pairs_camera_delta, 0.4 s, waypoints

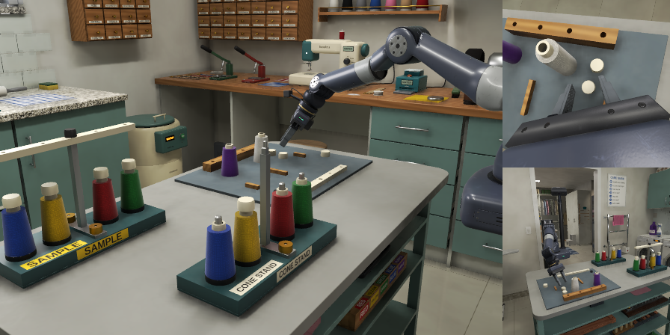R 113 -92 1605, -54 77 33, 14 -30 94, 48. Base. Camera 1274, -1 -95 -31

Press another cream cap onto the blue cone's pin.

position x=+0 y=+12 z=+4 rotation rx=+0.1 ry=+0.0 rz=+0.0 | base forward=+0 left=+0 turn_left=+0.0
